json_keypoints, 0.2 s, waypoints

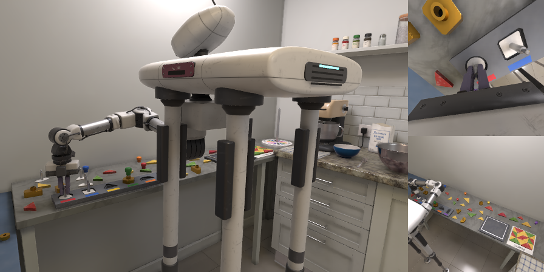R 559 377 904, 0 0 -100, -34 -94 0, 10. Base. Camera -514 539 1320, 76 -62 -19, -63 -78 2
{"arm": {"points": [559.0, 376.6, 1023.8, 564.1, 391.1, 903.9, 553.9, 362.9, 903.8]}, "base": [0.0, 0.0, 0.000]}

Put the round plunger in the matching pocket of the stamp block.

{"arm": {"points": [559.0, 376.6, 1024.1, 567.4, 399.5, 904.1, 550.8, 354.5, 904.0]}, "base": [-0.2, -0.1, 0.000]}
